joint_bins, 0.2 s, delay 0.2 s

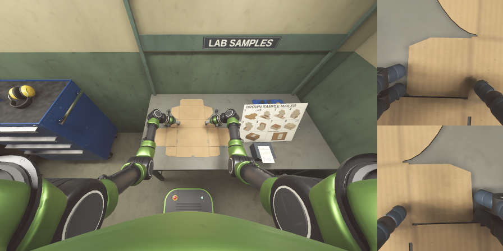R joints 7 20 65 48 -78 68, 652 -191 24, 33 8 -94, 3 -100 -8, 75, tips 0 -47 146, 12 46 147, -12 46 146. L joints 0 19 66 47 -73 73, 651 129 24, 33 -8 -94, -3 -100 7, 75, tips 0 47 146, 12 -46 147, -12 -46 146. Torso joints 695. Base. Head 0 58. Camera 104 0 887, 53 0 -85, 0 -100 0

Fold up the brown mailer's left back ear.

126 121 138 127 128 131 154 128 128 128 128 128 128 128 128 128 129 120 138 129 126 130 153 128 128 128 128 128 128 128 128 128 128 128 128 128 128 128
